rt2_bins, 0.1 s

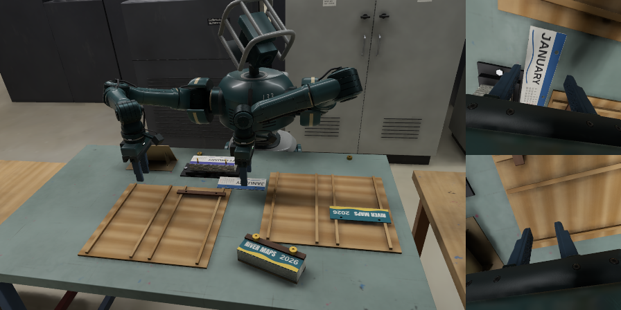R 468 -294 95, 2 0 -100, 100 3 2, 36. L 370 15 42, 1 -1 -100, 100 0 1, 70. Base. Camera 1318 209 696, -84 -21 -51, -20 98 -7

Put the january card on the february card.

0 128 128 128 128 128 128 171 128 128 126 128 128 128 93 128 128 128
